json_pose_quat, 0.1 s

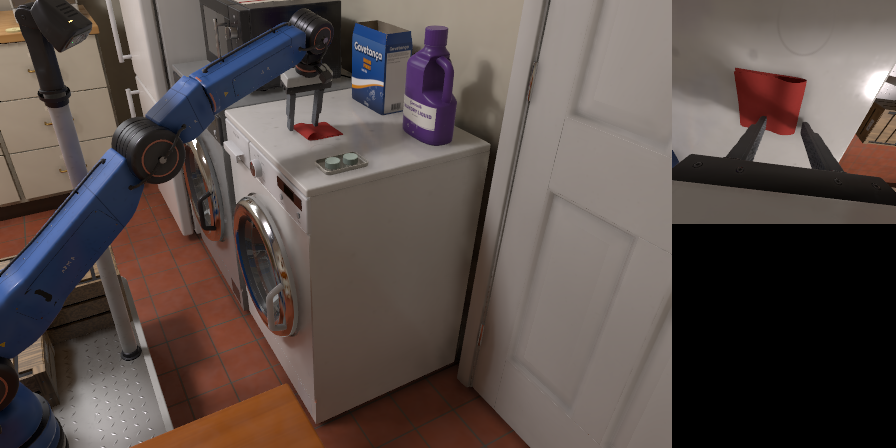R -19 814 121, -27 1 -96, -3 -100 0, 64. Camera 1254 238 664, -75 40 -53, 47 88 0
{"arm": {"position": [-0.019, 0.814, 0.121], "rotation": [0.004, -0.990, 0.015, 0.138], "gripper": 0.064}}

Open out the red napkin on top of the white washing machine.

{"arm": {"position": [-0.020, 0.814, 0.120]}}
